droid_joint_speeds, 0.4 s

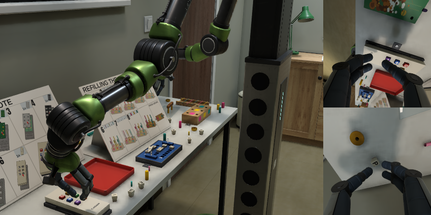R joints 13 11 71 -33 -67 -87, 552 -363 46, 21 12 -97, 4 99 13, 18, tips 0 -18 145, 12 18 147, -12 17 147. L joints 82 30 49 34 -85 110, 202 703 92, -11 -32 -94, 97 15 -17, 18, tips 0 18 146, 12 -17 147, -12 -17 147. Torso joints 762. Base. Camera -381 1338 604, 44 -84 -31, -88 -47 1

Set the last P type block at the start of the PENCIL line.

[0.00, 0.03, -0.12, -0.02, 0.08, 0.05, 0.86, 0.000, 0.000, 0.000, 0.000, 0.000, 0.000, 0.000, 0.000, 0.000, 0.00, 0.00, 0.00, 0.00, 0.00, 0.00, 0.86, 0.000, 0.000, 0.000, 0.000, 0.000, 0.000, 0.000, 0.000, 0.000, 0.000, 0.000, 0.000, 0.000]
